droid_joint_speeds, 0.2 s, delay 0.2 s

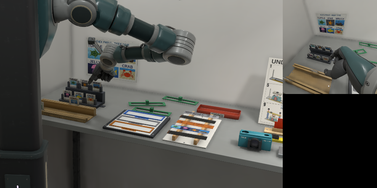R joints 24 67 -57 123 12 -42 112, 479 -159 160, 23 57 -79, 92 -39 -1, 22, tips 15 21 124, 15 73 126, 7 43 74, -10 40 66, -21 39 59. Torso joints 815. Base. Camera -1188 -323 651, 95 -2 -31, -1 -100 4

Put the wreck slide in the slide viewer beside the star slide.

[0.00, -0.01, 0.00, -0.01, 0.00, 0.01, -0.01, 0.77, 0.000, 0.000, 0.000, 0.000, 0.000, 0.000, 0.000, 0.000, 0.000, 0.000, 0.000, 0.000, 0.000, 0.000, 0.000, 0.000, 0.000, 0.000, 0.00]
